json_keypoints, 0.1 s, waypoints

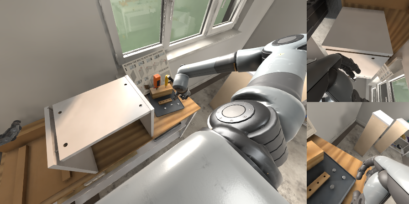R 418 -444 923, 14 19 -97, -6 -98 -20, 13, tips 17 26 108, 26 67 109, 6 44 75, -13 40 67. L 483 267 1236, 62 -78 10, 37 40 84, 64, tips 17 -7 124, 27 -87 125, 6 -87 124, -16 -87 121. Base. Head -33 54. Camera 112 -39 1519, 50 -32 -80, -54 -84 0
{"right": {"points": [401.5, -466.0, 1039.6, 418.8, -427.4, 926.1, 416.9, -459.8, 919.6], "thumb": [17.4, 25.7, 108.1], "index": [25.8, 67.0, 109.1], "middle": [5.6, 43.9, 74.9], "ring": [-13.1, 40.2, 66.7]}, "left": {"points": [408.9, 360.4, 1224.4, 498.8, 283.7, 1271.5, 467.4, 249.9, 1201.2], "thumb": [17.1, -6.7, 123.9], "index": [27.2, -87.1, 124.9], "middle": [5.6, -87.4, 124.5], "ring": [-16.2, -87.3, 121.1]}, "base": [0.0, 0.0, 0.000], "head": [-0.568, 0.934]}

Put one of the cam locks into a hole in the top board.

{"right": {"points": [403.0, -490.6, 1020.3, 425.1, -461.1, 904.9, 422.2, -493.0, 900.7], "thumb": [17.4, 25.6, 108.1], "index": [25.6, 66.8, 109.3], "middle": [5.6, 43.8, 74.2], "ring": [-13.1, 40.2, 66.8]}, "left": {"points": [407.7, 358.3, 1220.6, 506.2, 288.6, 1260.7, 468.1, 248.9, 1197.1], "thumb": [17.1, -6.3, 123.9], "index": [27.1, -87.4, 124.9], "middle": [5.6, -86.9, 124.5], "ring": [-16.6, -87.0, 121.1]}, "base": [0.1, 0.0, 0.000], "head": [-0.560, 0.932]}
